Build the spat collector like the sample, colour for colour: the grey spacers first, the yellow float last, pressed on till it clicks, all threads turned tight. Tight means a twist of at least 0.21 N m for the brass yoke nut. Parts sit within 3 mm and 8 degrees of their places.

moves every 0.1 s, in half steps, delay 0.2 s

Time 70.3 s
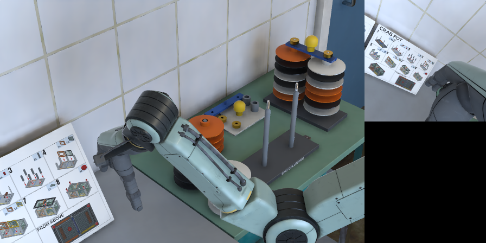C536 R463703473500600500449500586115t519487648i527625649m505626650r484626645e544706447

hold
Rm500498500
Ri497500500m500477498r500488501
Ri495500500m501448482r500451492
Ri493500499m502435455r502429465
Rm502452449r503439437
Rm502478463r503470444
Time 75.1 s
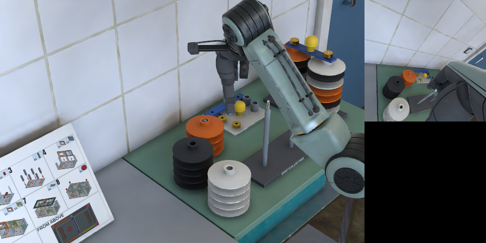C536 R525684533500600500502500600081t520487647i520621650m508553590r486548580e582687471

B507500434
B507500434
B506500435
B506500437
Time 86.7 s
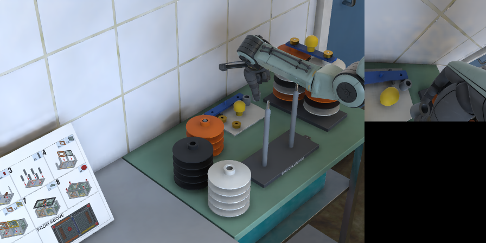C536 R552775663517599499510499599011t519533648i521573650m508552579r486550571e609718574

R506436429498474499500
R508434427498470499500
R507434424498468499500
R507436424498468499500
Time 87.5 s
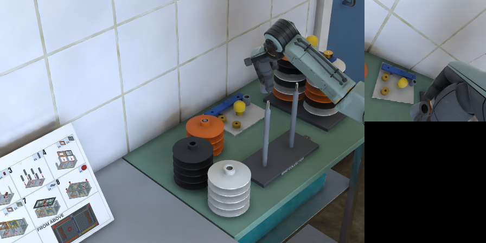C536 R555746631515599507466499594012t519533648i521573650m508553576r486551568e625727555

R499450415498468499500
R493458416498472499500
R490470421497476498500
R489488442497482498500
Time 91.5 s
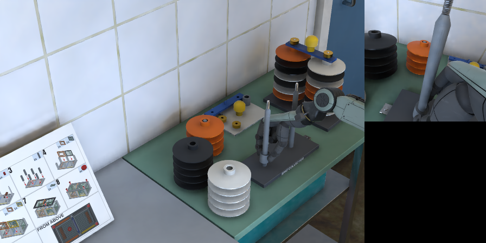C536 R554793602468591472434500575011t520533648i521574650m508553578r486551569e651729534

Rt500499500
Rt500499500i500501500
Rt500499500i500501500
Rt500497500i499503500
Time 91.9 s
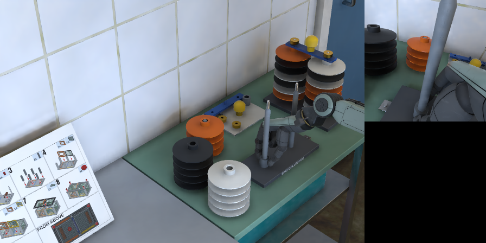C536 R554795602468591472435500576014t520531649i521575650m508553579r486550570e651729534

Rt500493500i499508499m500500502r500499503
Rt500492500i499510499m500499506r500499506
Rt499495500r500499507
Rt499499500m499500506r500499506
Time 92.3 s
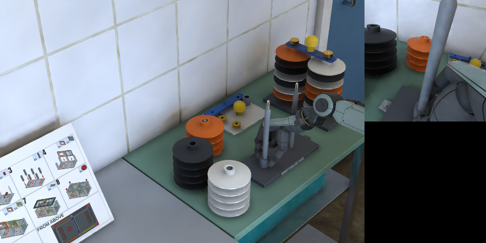C536 R554795602468591472435500576021t520527649i520580650m508553580r486550572e651729534

R500496500t500502500m500499504
R500474500t500502500m500500503
R500448500502500497500m500500503r500500501
R502424501504498493500
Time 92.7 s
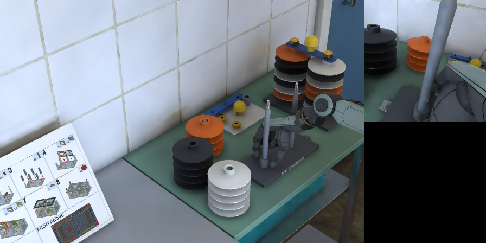C536 R554794602468591472435500576025t520525649i520587650m508552587r486548579e652729534

R502406504507498493500
R505400508508500491500
R509398512509500489500
R512400519507500488500
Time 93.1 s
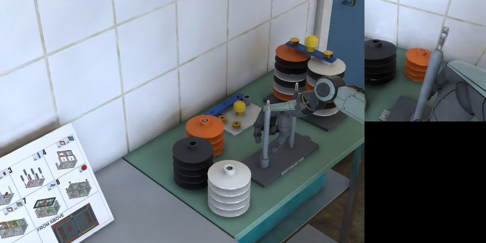C536 R554776602472593477434499575025t520526649i520587650m508552590r486548579e652729534

R516404527507502488500
R521410539507506488500
R524418552507508488500
R524436567507510488500
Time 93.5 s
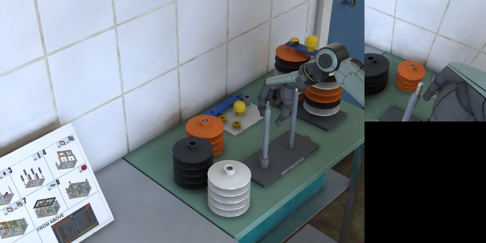C536 R558754608480597484436500577025t520526649i520587650m508552590r486549579e647729539

R519458580506512490500
R510482591505516491500
R504502596505518491500
R494518597505520491500
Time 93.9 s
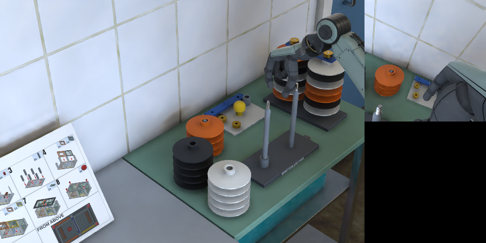C536 R563742624486598490443500582025t520526649i520587650m508552590r486549579e638729551

R483528595505524491500
R476536591504528493500
R471542588505530496500
R465546587504530498500
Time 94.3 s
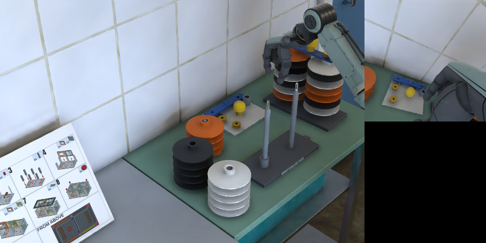C536 R561746645491599494458501591025t520526649i520587650m508552590r486549579e629726563

R463548583504532498500
R464550581503532499500
R464550577502532501500
R470550568503530502500
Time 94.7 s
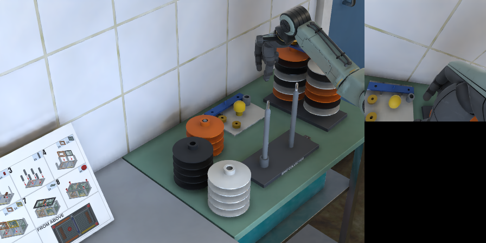C536 R554756664492600497481501598025t520526649i520587650m508552590r486549579e619721574

R475552562504528500500
R481556554502526501500
R486562541502524504500
R493566531503522502500
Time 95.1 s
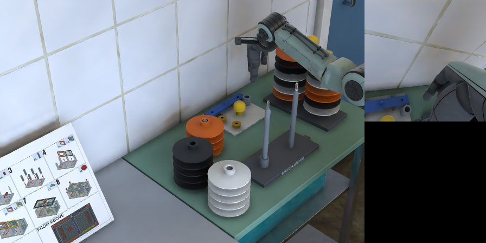C536 R548768680492600499503501600025t520526649i520587650m508552590r486549579e610714585

R497562520502520501500
R499552509502516501500
R500534500502508501500
hold
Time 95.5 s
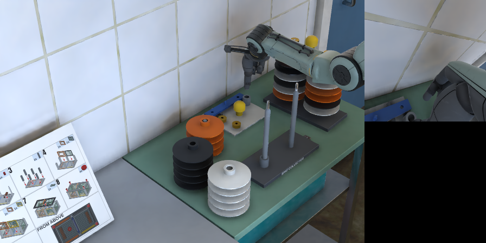C536 R547781686490600501519501598025t520526649i520587650m508552590r486549579e604708590

hold
hold
R500522500
R500544500t500501500
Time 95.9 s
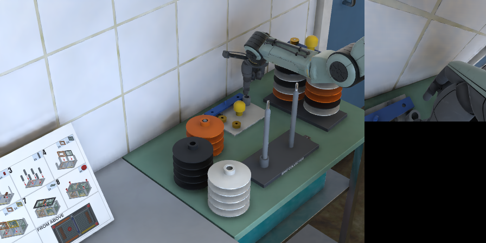C536 R547784686490599502521500598025t520526649i520587650m508552590r486549579e604708590

R500546500t500505500i500497500
R499536502
R500524500t500504500i500497500
R500510500t500504500i500497500
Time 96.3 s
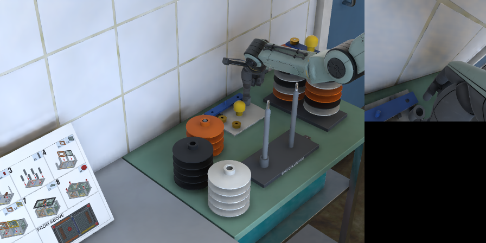C536 R547792686490600502521500598022t520528649i520585650m508552590r486549579e602705593

R500502500i500497500
Rt500504500i500497500
Rt499504500i500497500
Ri500497500
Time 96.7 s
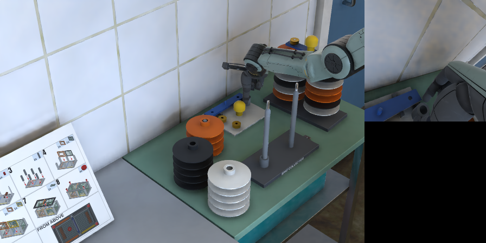C536 R547795686490599502521500598015t520533649i520582650m508552590r486549579e601704594

Rt500504500i500496500
Rt500504500
R500496500t500499500i500501500
R499474497500498500500t500503499i500497499m500500499
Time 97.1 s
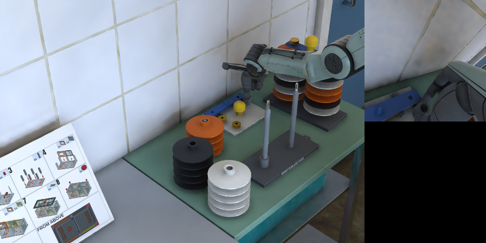C536 R547795686490599502521500598010t519536649i520579650m508552590r486549579e601704594

R500450496500494500500t501506498i501493498m500500497r500500497
R498438487500490500500t501510497i501490498m500499496
R499436478500488500500m500500496r500500496
R501438472500486500500m500500496r500500497
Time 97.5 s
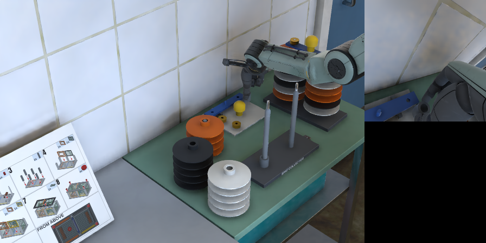C536 R547787686490599502518500598009t519537648i520578649m508552588r486549578e605709589

R502438466500482500500m500500496r500500497
R502438459498480499500t501508498m500500496r500500497
R506436452498478499500m500500496r500501497
R514430447498474499500
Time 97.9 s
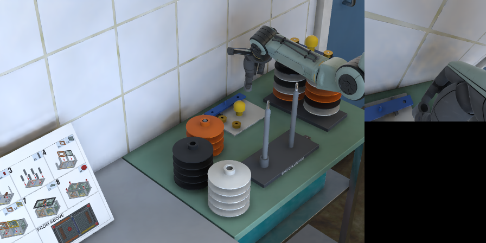C536 R547773679490599501506500600008t519538648i520578650m508552583r486549574e612716581

R521428443498470499500m500500496r500501497
R530426441498466499500
R535428439498464499500m500501497r500501497
R541432438497464501500
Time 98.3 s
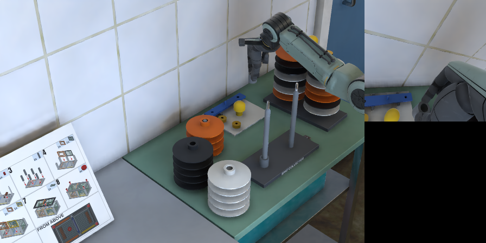C536 R551757666491600499485500599008t519538648i520578650m508552578r486550571e620722572

R544436436497464501500
R548440433498464499500m500501499r500501499
R549446429498464499500
R550452423497466501500
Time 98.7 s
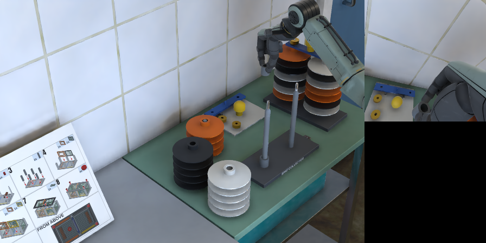C536 R560742652491600497459499591009t519538648i520578650m508553576r486551568e628725566

R549460420497468501500
R545470420496470500500
R538480423496474500500
R527494441498482499500
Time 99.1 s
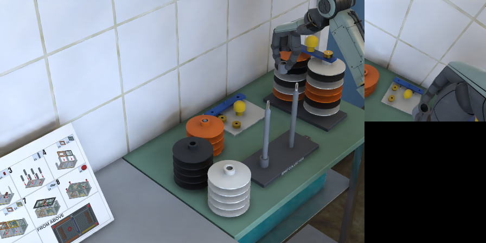C536 R571732634492600495437499578009t519538648i520578650m508554576r486551568e635728558

R515504465498490499500
R507506485
hold
R500502500
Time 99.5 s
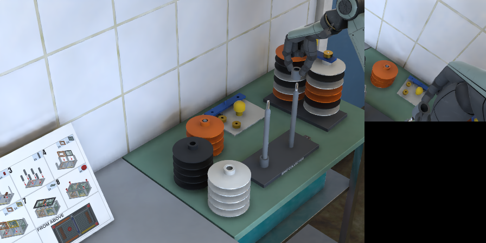C536 R576730623492600494429499570009t519538648i520578650m508554576r486551568e639729552

R500500500498500499500
hold
hold
R499516497
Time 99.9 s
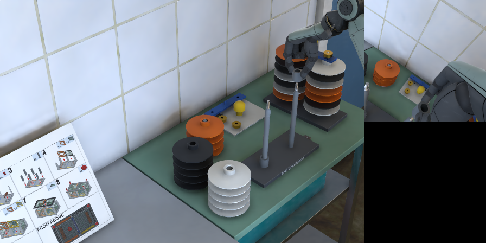C536 R577731623493599493428500570009t519538648i520578650m508554576r486551568e639729552

R500530496
R502538497
R501540498
R501546498
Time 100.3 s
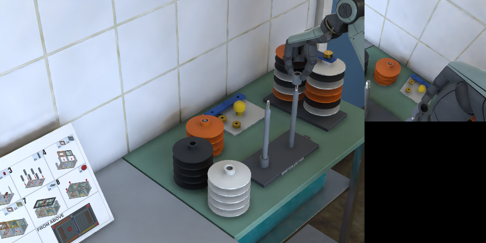C536 R577735622493599492428500570009t519538648i520578650m508554576r486551568e641729548

R500548500499500502500
R500536500498500503500
R502524501494500506500
R502518504490500513500
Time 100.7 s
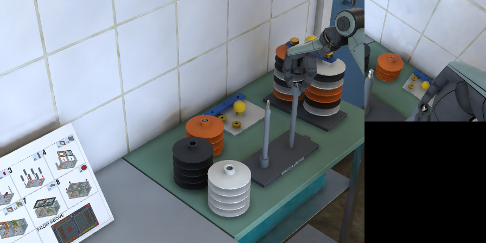C536 R577745622492599491428501570009t519538648i520578650m508554576r486551568e644729543

R504518505485500517500
R505520503487500513500
R502522501492500509500
R502528501492502509500
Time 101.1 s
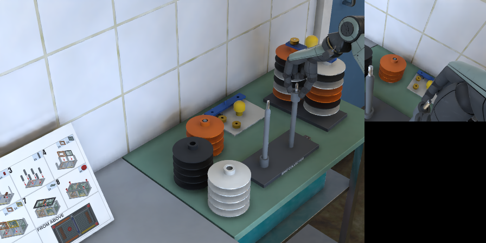C536 R577749623483597483428500570009t519538648i520578650m508554576r486551568e644729543

R502532501490500508500
R502530501491500506500
R501530503493500507500
R502546501493500507500
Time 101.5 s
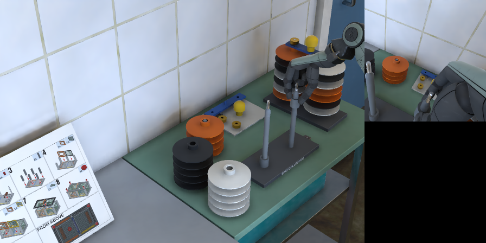C536 R577756623477594476428500570009t519538648i520578650m508554576r486551568e644729542

R502566501493500507500
R500584500494500506500
R500596500495502504500
R500598500
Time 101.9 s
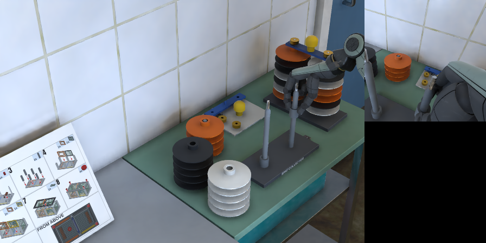C536 R577768623472591471428500569009t519538648i520578650m508554576r486551568e645729541

R500590500502500501500
R500568500
R500546500t501506499i501493498
R500524500t500502500i500498500
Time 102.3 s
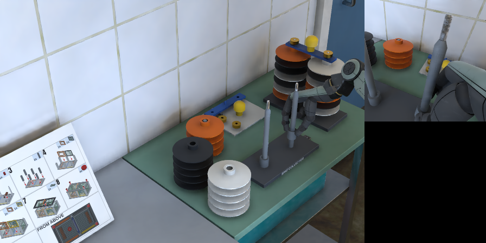C536 R577788622470590469428500570009t519538648i520578650m508554576r486551568e645729541

R500510500t500499500i500501500
hold
Rt500499500i500501500
Ri500501500
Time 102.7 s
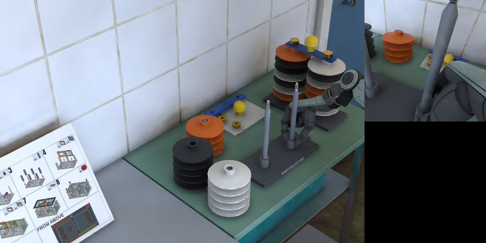C536 R577793623470591470428500570011t519536648i520579650m508554576r486551568e645729541

Rt500497500i499503500
Rt500492500i499507500m500499504r500499503
Rt500491500m500499507r500498507
Rt501493500m500500507r500497508
Rm500500507r500498508
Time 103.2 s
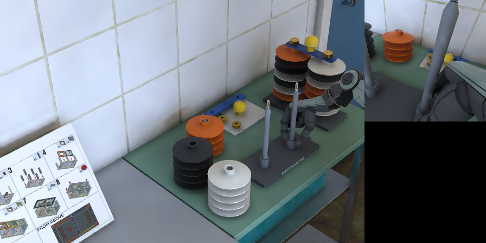C536 R577793623471591470428500570018t519531648i520584650m508553577r486551569e645729541

R500496500m500500503r500499505
R500472500m500500503r500500503
R502446501499500502500m500500503r500500502
R506422506496500502500t500499500
